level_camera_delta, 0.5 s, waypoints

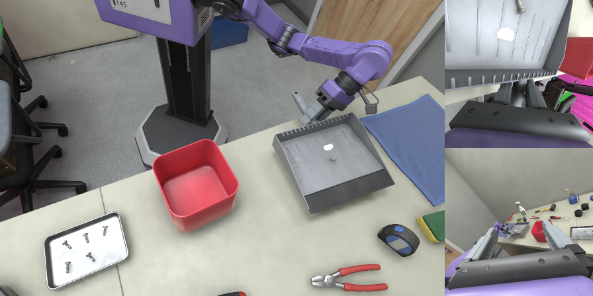R -382 198 512, 86 7 -51, -50 36 -79, 94. L 273 561 454, -51 82 -27, -77 -57 -29, 30. Camera 648, 4 84 54, 100 -5 0

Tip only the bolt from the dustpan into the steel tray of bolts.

R500500500 L493485495500500500470
